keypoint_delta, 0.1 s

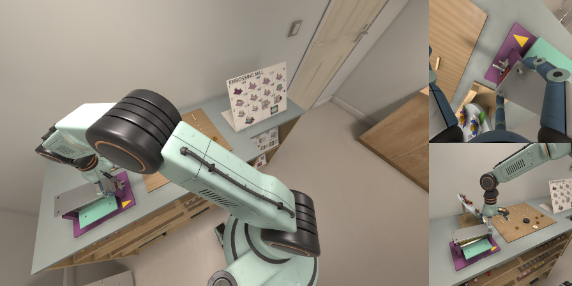R -416 580 213, 0 100 -1, -84 0 -54, 130, tips 0 -110 128, 48 26 147, -48 27 147. Base. Camera 690, 0 82 57, 100 0 0

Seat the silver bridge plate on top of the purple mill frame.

R501495501487501492513501508t500500500i483496499m517496499 B500500500
